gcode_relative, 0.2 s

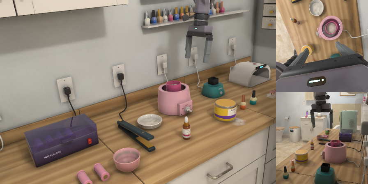R 203 -554 261, 16 -1 -99, -6 -100 0, 110. Camera 1016 261 553, -48 -80 -36, -84 54 -8

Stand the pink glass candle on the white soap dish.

G91 G1 X24.6 Y-25.0 Z-25.2 A-0.3 B-5.2 C-1.7 S110.0
